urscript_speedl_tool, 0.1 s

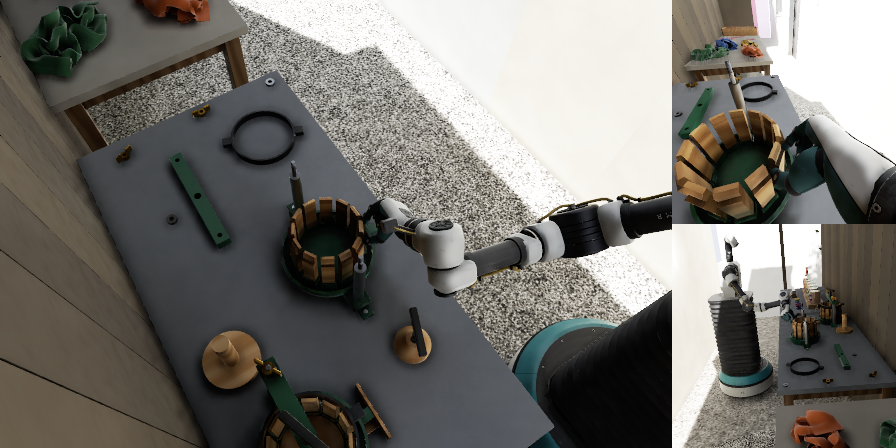R 55 975 525, -58 81 1, -2 -3 100, 17, tips 15 25 124, 15 68 125, 7 44 63, -10 41 56, -22 42 51. Base. Camera 1104, -1 87 48, 100 1 0

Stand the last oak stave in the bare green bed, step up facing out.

speedl(in_tool([0.005, 0.002, -0.029, 0.00, 0.00, 0.00]), a=5)
rq_move(207)
set_thumb([0.000, 0.000, 0.000])
set_index([0.000, 0.000, 0.000])
set_middle([0.000, 0.000, 0.000])
set_ring([0.000, 0.000, 0.000])
set_little([0.000, 0.000, 0.000])
set_base([0.000, 0.000, 0.00])
